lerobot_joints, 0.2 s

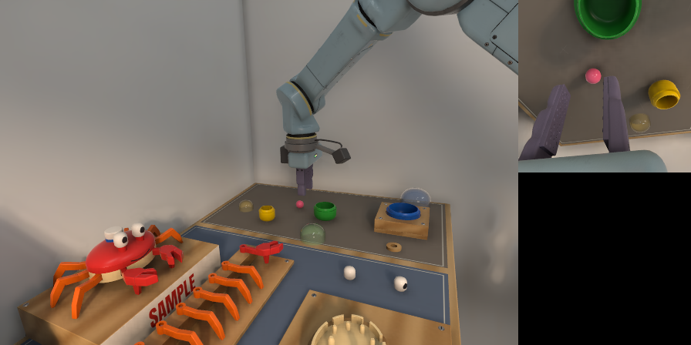R joints 20 42 -7 85 -11 63 -47, 588 -244 54, 0 0 -100, 0 100 0, 34. Torso joints 396. Camera 347 394 303, 45 -84 -29, -89 -46 -6
{"j1.pos": 20.3, "j2.pos": 41.6, "j3.pos": -7.5, "j4.pos": 84.7, "j5.pos": -11.0, "j6.pos": 63.3, "j7.pos": -46.6, "grip.pos": 47, "t1.pos": 395.7}

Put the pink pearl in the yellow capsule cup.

{"j1.pos": 20.3, "j2.pos": 42.4, "j3.pos": -7.4, "j4.pos": 84.3, "j5.pos": -10.8, "j6.pos": 62.8, "j7.pos": -46.5, "grip.pos": 47, "t1.pos": 395.7}
